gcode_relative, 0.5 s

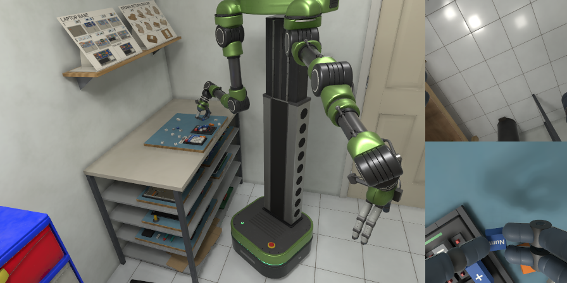R 98 -541 64, 0 -17 -99, -100 -6 1, 11, tips 0 -14 129, 12 14 131, -12 14 131. L 468 760 295, 0 -1 -100, -100 0 0, 126, tips 0 75 145, 12 -74 147, -12 -74 147. Base. Camera 1117 954 906, -51 -70 -49, -77 63 -10

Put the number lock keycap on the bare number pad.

T1 G91 G1 X19.6 Y14.0 Z5.7 A-6.6 B15.8 C45.3 S0.0
